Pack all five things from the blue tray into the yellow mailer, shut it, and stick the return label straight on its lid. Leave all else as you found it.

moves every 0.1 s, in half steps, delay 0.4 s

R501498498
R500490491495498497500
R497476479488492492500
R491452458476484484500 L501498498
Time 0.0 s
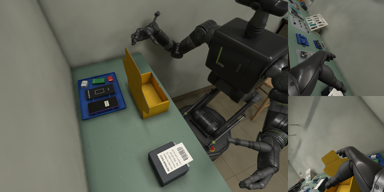C551 R503609432526503404410463475096t515488623i521606624m504606625r487607622l472604602e564673503 L568616286400506499499500600096t515512623i521394624m504394625r487393622l472396602e651683325

R484428435463476476500
R483408414453470469500
R486398405448466464500
R492392401452462462500
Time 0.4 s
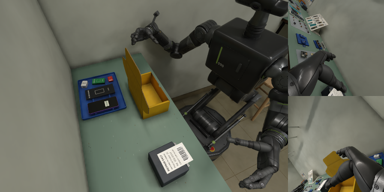C551 R503606429529497404410465473096t515488623i521606624m504606625r487607622l472604602e562673503 L568616286400506499499500600096t515512623i521394624m504394625r487393622l472396602e651683326

R500392398455458459500
R511392394463454458500
R519394391467450453500
R527400389476450453500
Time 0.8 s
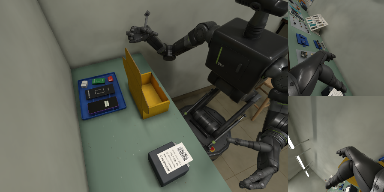C551 R500585412545457422411475462096t515488623i521606624m504606625r487607622l472604602e542671490 L568616286400506499499500600096t515512623i521394624m504394625r487393622l472396602e651683325

R535406386481448451500
R538420387489450453500
R539434390496454452500e423356481
R535448395504458449500e438356477
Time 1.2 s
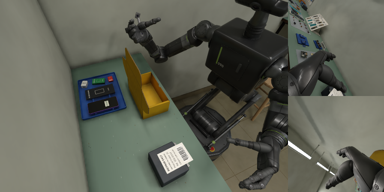C551 R502566394550431448420487441096t515488623i521606624m504606625r487607622l472604602e528664478 L568616286400506499499500600096t515512623i521394624m504394625r487393622l472396602e650683325

R531462393511460443500
R523478396518464440500
R512496404524472436500
R498514420528480431500
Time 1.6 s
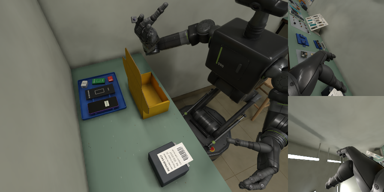C551 R509551373539414468442504419096t515488623i521606624m504606625r487607622l472604602e512643469 L568616286400506499499500600096t515512623i521394624m504394625r487393622l472396602e651683325

R486530440529486430500
R480546457528490427500
R480556473527494429500
R486568482527494429500
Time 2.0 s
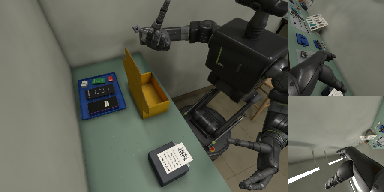C551 R511547354510407464468531411096t515488623i521606624m504606625r487607622l472604602e505619462 L568616286400506499499500600096t515512623i521394624m504394625r487393622l472396602e651683325

R499576488527494429500
R516584490525492428500
R536590490525490428500
R550596488524488427500
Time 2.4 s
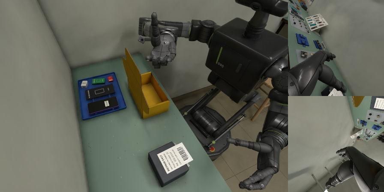C551 R505557345470420448495556417096t515488623i521606624m504606625r487607622l472604602e504605460 L568616286400506499499500600096t515512623i521394624m504394625r487393622l472396602e651683325

R562598490524486427500
R573600491524488427500
R582602490523490429500
R578604490523496429500
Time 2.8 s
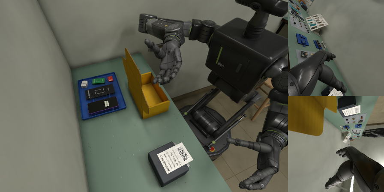C551 R509578342440456433533563430096t515488623i521606624m504606625r487607622l472604602e505601460 L568616286400506499499500600096t515512623i521394624m504394625r487393622l472396602e651683325

R566610492523504429500
R544612496524516436500
R520610501524528445500
R498598504522534458500
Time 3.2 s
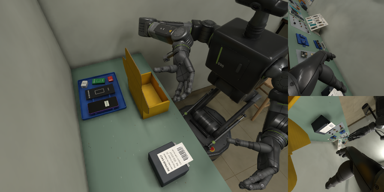C551 R523600339434498425565549442096t515488623i521606624m504606625r487607622l472604602e504605454 L568616286400506499499500600096t515512623i521394624m504394625r487393622l472396602e651683325

R485574504517532473500
R485546504511524485500
R491518505505512494500
R498504504
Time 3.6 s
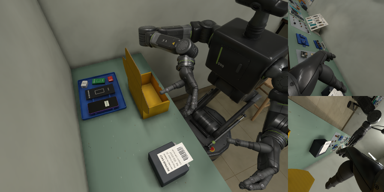C551 R528620339430532436572532438096t515488623i521606624m504606625r487607622l472604602e505611448 L568616286400506499499500600096t515512623i521394624m504394625r487393622l472396602e651683325

L501498503
hold
hold
hold
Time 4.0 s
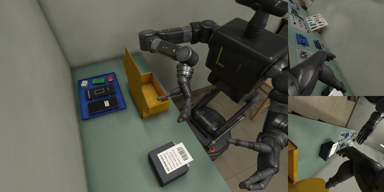C551 R526629340426543448566530431096t515488623i521606624m504606625r487607622l472604602e505615444 L568616286400506499499500600096t515512623i521394624m504394625r487393622l472396602e651683325

R501496503
hold
R500496504
R500496504
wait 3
R501492503 L501492503e493498506
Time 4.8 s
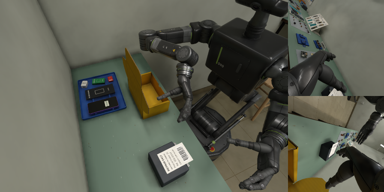C551 R526629340426543448566530431096t515488623i521606624m504606625r487607622l472604602e505615444 L568616286400506499499500600096t515512623i521394624m504394625r487393622l472396602e651683326

R503480504e505488503 L503480504e482490514
R503466504e510478502 L503464504499500502500e477478520
R503454504e513468504 L503454504e477466525
R503444504499500502500e515458505 L503444504e474456521
R503438504e515452505 L503438504e471448515
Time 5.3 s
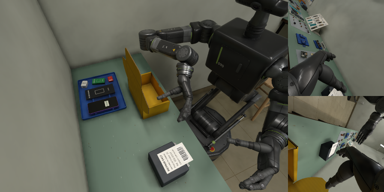C551 R526628340426543448566530431096t515488623i521606624m504606625r487607622l472604602e505615444 L568615286400506499499500600096t515512623i521394624m504394625r487393622l472396602e650683326

R502444501e514452507 L501442503e477450516
R500450500e513454506 L499450502e487452518
R499454502e512456508 L499454502e493454519
R501452503e512456508 L501452503e492454516
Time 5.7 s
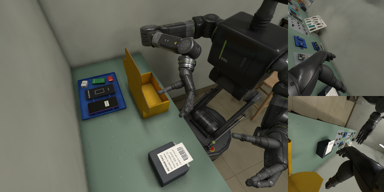C551 R526619340426543448566530431096t515488623i521606624m504606625r487607622l472604602e508609445 L568606286400505499499500600096t515512623i521394624m504394625r487393622l472396602e646677329

R501452503e510456507 L501452503e490452515
R501454503e511458505 L501454503e492454516
R499454502e509458504 L499454502e492454516
R499454502e509458504 L500454500e493452514
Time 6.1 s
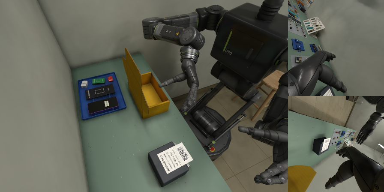C551 R526608340426542448566530431096t515488623i521606624m504606625r487607622l472604602e511597446 L568595286400505499499500600096t515512623i521394624m504394625r487393622l472396602e642665333

R500452500e509456504 L499452502e491452514
R502454501e507458503 L502454501e493452514
R501456503e507460503 L501456503e493454514
R499456502e507460503 L499456502e491454514
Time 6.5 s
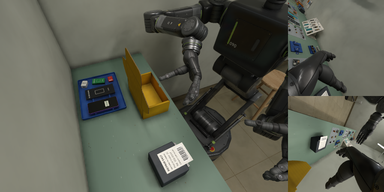C551 R526600340426542448566530431096t515488623i521606624m504606625r487607622l472604602e512591447 L568587286400505499499500600096t515512623i521394624m504394625r487393622l472396602e641658335

R499456502501500498500e505460503 L499454502e488454512
R499456502e506462501 L499454502e488454512
R501458503e506464501 L501458503501500498500e489454515
R501462503e505466503 L501462503e492456521
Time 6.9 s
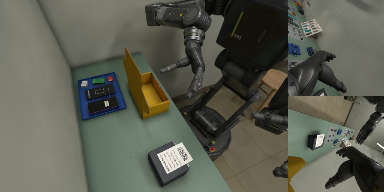C551 R526591340426542448566530431096t515488623i521606624m504606625r487607622l472604602e514583447 L568579286400505499499500600096t515512623i521394624m504394625r487393622l472396602e639649338

R502472501e504476502 L502472501e493464523
Le493482519
hold
R501498503
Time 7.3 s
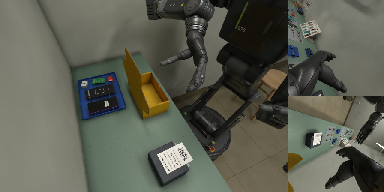C551 R526584340426543448566530431096t515488623i521606624m504606625r487607622l472604602e515575447 L568571286400506499499500600096t515512623i521394624m504394625r487393622l472396602e637640340

L501494503
hold
hold
B502501498
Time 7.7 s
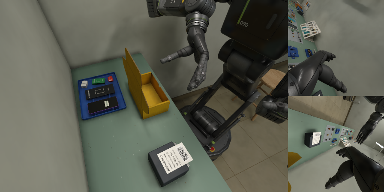C551 R526582340426543448566530431096t515488623i521606624m504606625r487607622l472604602e516572447 L568569286400506499499500600096t515512623i521394624m504394625r487393622l472396602e636635344

B509504489
B522509475
B535513460
B546517449
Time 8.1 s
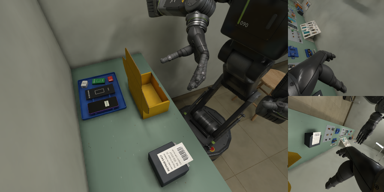C551 R526581340426543448566530431096t515488623i521606624m504606625r487607622l472604602e516572448 L568568286400506499499500600096t515512623i521394624m504394625r487393622l472396602e636635344

B554519440
B558521435
B557520435
B554519438
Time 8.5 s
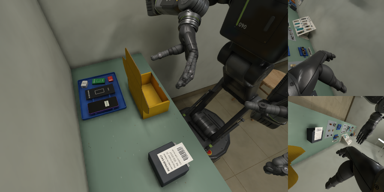C551 R511581340421543456559530425096t515488623i521606624m504606625r487607622l472604602e511572448 L547568282401506509509500600096t515512623i521394624m504394625r487393622l472396602e620635332

B547517445
B538514456
B527510469
B514505485
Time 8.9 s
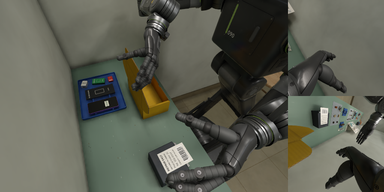C551 R485582342415544470546530416096t515488623i521606624m504606625r487607622l472604602e505572449 L511569278403506525525499597096t515512623i521394624m504394625r487393622l472396602e596635319

hold
hold
hold
hold
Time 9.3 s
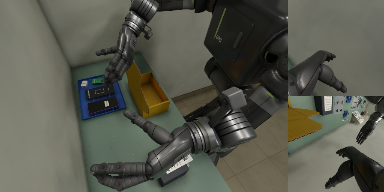C551 R467582347412544480536530411096t515488623i521606624m504606625r487607622l472604602e499572452 L485569281407506537537499593096t515512623i521394624m504394625r487393622l472396602e571635310

hold
hold
hold
hold
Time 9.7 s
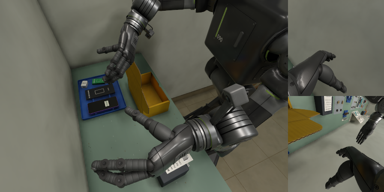C551 R469581348412543479535530411096t515488623i521606624m504606625r487607622l472604602e499572451 L488568282407506536536500593096t515512623i521394624m504394625r487393622l472396602e571635310

hold
hold
hold
hold
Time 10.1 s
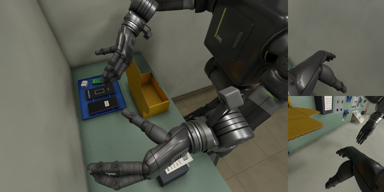C551 R468581347412544480536530411096t515488623i521606624m504606625r487607622l472604602e499572451 L486568281407506536537500593096t515512623i521394624m504394625r487393622l472396602e571635310

Ri501500500r500487501l500497502
Ri502500500m501500500r500460494l502476507
Rm502500500r502439468l506444494
Ri502500500m502500500r503448451l507438465
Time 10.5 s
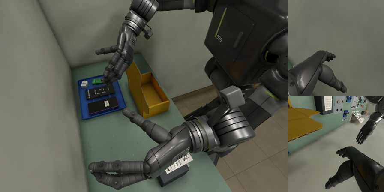C551 R468581347412543480536530411096t515488623i521606624m504606625r487607622l472604602e499572451 L487568281407506536536500593096t515512623i521394624m504394625r487393622l472396602e571635310

Rr502474452l505460454
Rr501494473l502489463
Rr500500490l500500487
Rt500501500i500497501m500499500r500500497l500501494
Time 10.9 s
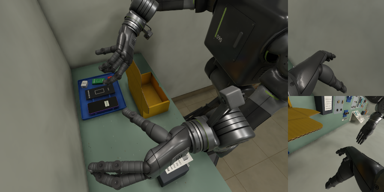C551 R468581347412543480535530411096t515488623i523606624m505606625r488554605l475563606e499572451 L487568281407506536537500593096t515512623i521394624m504394625r487393622l472396602e571635310

R496506505500498496500t500506501i500492501m500493500
R486520511501494489500t500511501m500488500
R467544522503488479500t500508501i500495500m500489500
R449568533504482469500t500506500i500496500m500495500
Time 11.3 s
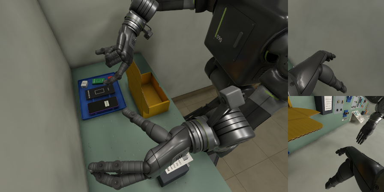C551 R468581347412543480535530411096t515488623i524605624m506606625r490540567l479538562e499572451 L487568281407506536537500593096t515512623i521394624m504394625r487393622l472396602e571635310

R437586539506480459500t500505501m500498500
R434598542506482454500t500501500i500499500
R440604538506486454500i500499500
R450610536506494454500t500499500i500499500
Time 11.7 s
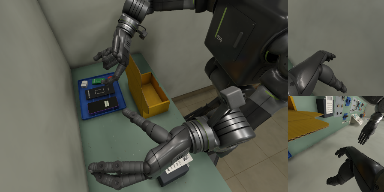C551 R464587350418552476543528414083t515498624i524597625m506595625r490540566l478539559e500573454 L487568281407506536537500593096t515512623i521394624m504394625r487393622l472396602e571635310

R463614536507504457500
R474618536507516461500t500501500
R481622535508524464500
R485622537508528464500
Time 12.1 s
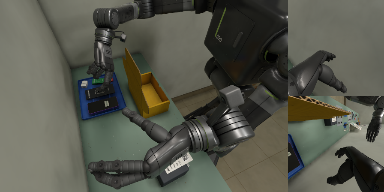C551 R452608357440574470558515420080t515500624i524595625m506594625r490540566l478539559e501579456 L486568282407506536536500593096t515512623i521394624m504394625r487393622l472396602e571635310

R487618536510530465500
R489612537512530466500e505526467
R491588529509524471500
R494562522508518479500
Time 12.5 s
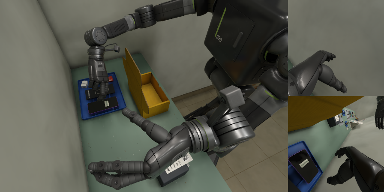C551 R447632364459589479552504415079t515500625i524594625m506594625r490540566l478539559e502587451 L487568282407506536536500593096t515512623i521394624m504394625r487393622l472396602e571635310

R498534513503510488500
hold
hold
hold
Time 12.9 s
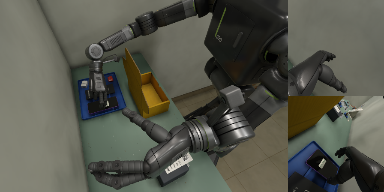C551 R446652371477597491537500407079t515500625i524594625m506594625r490540566l478539559e504593445 L487568282407506536536500593096t515512623i521394624m504394625r487393622l472396602e571635310

hold
R503508499
R504518497
R506526496
R505526498
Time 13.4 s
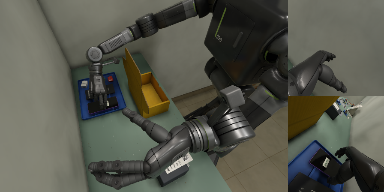C551 R446656372481598493534500406079t515500625i524594625m506594625r490540566l478539559e504594442 L487568282407506536536500593096t515512623i521394624m504394625r487393622l472396602e571635310

R503522499
R502518501
R501508503
R500502504
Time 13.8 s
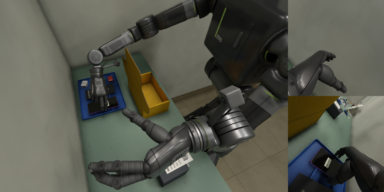C551 R446659371481598493534500406079t515500625i524594625m506594625r490540566l478539559e505596441 L487568282407506536536500593096t515512623i521394624m504394625r487393622l472396602e571635310

R498498508
R497498512
R498500508
R501502503
